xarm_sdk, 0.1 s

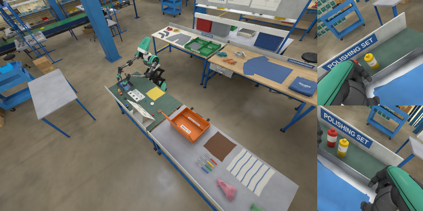R 700 -96 98, 2 18 -98, 100 6 4, 22, tips 15 21 124, 15 73 126, 6 43 75, -10 40 66, -21 39 59. L 713 101 100, 3 -18 -98, -100 7 -4, 23, tips 15 -21 125, 15 -73 125, 7 -44 74, -10 -41 66, -21 -39 60. Base. Camera 1298 1946 1656, -35 -53 -78, -74 66 -12
right.set_servo_cartesian([700.5, -96.2, 98.4, 177.9, -10.1, 94.0])
right.set_gripper_position(193)
right.move_thumb(15.0, 21.0, 124.4)
right.move_index(15.4, 72.6, 125.7)
right.move_middle(5.8, 43.1, 74.6)
right.move_ring(-10.2, 39.9, 66.0)
right.move_little(-21.1, 39.3, 59.1)
left.set_servo_cartesian([712.9, 100.9, 99.7, -177.6, -10.0, -94.3])
left.set_gripper_position(199)
left.move_thumb(14.7, -20.7, 124.6)
left.move_index(14.9, -72.9, 125.5)
left.move_middle(6.6, -43.5, 74.0)
left.move_ring(-10.1, -40.6, 65.8)
left.move_little(-21.2, -38.7, 60.0)
base.move(0.0, 0.0, 0.0)

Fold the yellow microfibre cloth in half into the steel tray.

right.set_servo_cartesian([688.8, -96.2, 110.9, 177.9, -10.1, 93.5])
right.set_gripper_position(195)
right.move_thumb(15.2, 20.8, 124.4)
right.move_index(15.3, 72.8, 125.7)
right.move_middle(5.7, 43.1, 74.7)
right.move_ring(-10.3, 39.9, 65.9)
right.move_little(-20.7, 39.3, 59.3)
left.set_servo_cartesian([700.1, 101.0, 112.2, -178.1, -10.1, -93.7])
left.set_gripper_position(201)
left.move_thumb(14.9, -20.5, 124.6)
left.move_index(14.8, -73.0, 125.4)
left.move_middle(6.5, -43.5, 73.9)
left.move_ring(-10.2, -40.7, 65.9)
left.move_little(-20.8, -38.6, 60.0)
base.move(0.0, -0.1, 0.0)
